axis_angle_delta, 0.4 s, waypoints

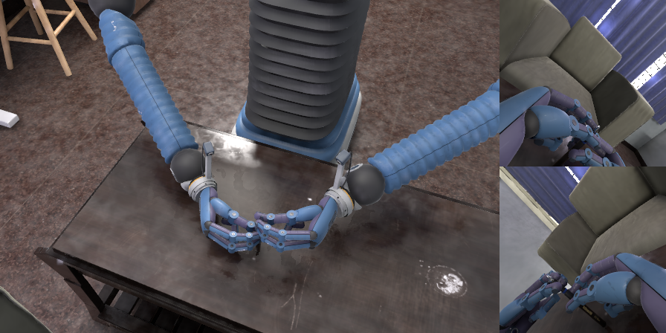R 792 118 77, 3 100 -4, 100 -3 0, 7, tips 14 31 144, 24 53 143, 6 53 142, -9 36 57. L 794 129 119, 35 -94 -5, -94 -35 3, 7, tips 14 -27 145, 24 -48 142, 7 -49 142, -9 -34 59. Camera 1203 262 807, -59 -23 -77, -37 93 0

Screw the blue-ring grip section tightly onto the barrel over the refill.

right position: 0.0 0.0 0.0; gripper: 0.0; thumb: 0.1 1.1 -0.1; index: -0.1 -0.7 -0.2; middle: 0.0 -0.5 -0.3; ring: 0.0 0.0 0.0
left position: 0.2 0.1 0.0; rotation: -0.01 -0.03 -1.00 16.4; gripper: 0.0; thumb: 0.1 -0.8 0.0; index: -0.1 0.5 -0.2; middle: 0.0 0.5 -0.2; ring: 0.0 0.0 -0.1
